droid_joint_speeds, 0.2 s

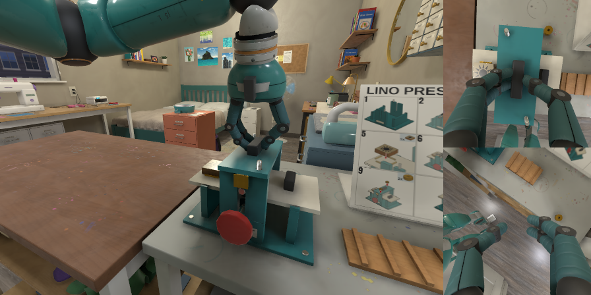R joints 57 70 -27 134 -90 85 -78, 376 -161 216, 21 36 -91, 87 -50 0, 32, tips 0 -25 145, 12 24 147, -12 24 147. L joints 66 69 -47 122 -113 98 -4, 461 268 163, 31 15 -94, 40 -92 -1, 13, tips 0 16 144, 12 -14 146, -12 -15 145. Torso joints 473. Base. Head 46 19. Camera 173 67 267, 66 68 -32, 72 -70 0

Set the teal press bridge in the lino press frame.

[0.00, -0.01, -0.02, -0.04, -0.01, 0.01, -0.04, 0.73, 0.000, -0.023, 0.000, 0.000, 0.020, -0.002, 0.000, 0.022, -0.003, 0.00, 0.00, 0.00, 0.00, 0.00, 0.00, 0.00, 1.00, 0.000, 0.035, 0.027, 0.000, -0.035, 0.023, 0.000, -0.028, 0.017, 0.000, 0.000, 0.000, 0.00, 0.00, 0.00]
